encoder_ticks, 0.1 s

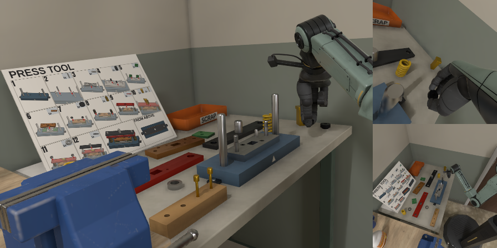R joints -13 -1 120 -21 -88 31, 543 46 59, 0 0 -100, 92 -39 0, 20, tips 19 37 148, 31 75 150, 8 77 150, -13 50 71. Torso joints 688. Base. Camera -389 382 306, 97 0 -24, -2 -100 -8
1905,2041,3410,1813,1052,2396,20,19,37,148,31,75,150,8,77,150,-13,50,71,688,0,0,2048

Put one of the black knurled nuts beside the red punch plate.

1883,2093,3427,1795,977,2397,5,20,48,145,30,69,148,7,71,148,-13,50,69,688,0,0,2048
